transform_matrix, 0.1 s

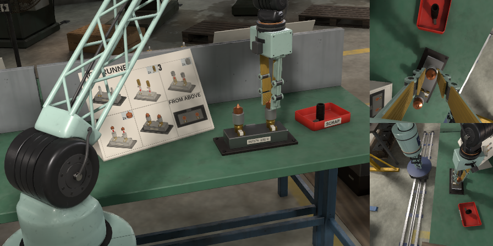R 584 -676 998, 0 0 -100, -97 -24 0, 39. Camera -969 -83 1691, 89 -17 -42, -22 -97 -7
matrix: 0.244 -0.970 0.001 0.584 -0.970 -0.244 0.002 -0.676 -0.002 -0.001 -1.000 0.998; gripper: 0.039

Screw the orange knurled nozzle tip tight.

matrix: 0.425 -0.905 0.000 0.585 -0.905 -0.425 0.002 -0.675 -0.002 -0.001 -1.000 0.998; gripper: 0.022
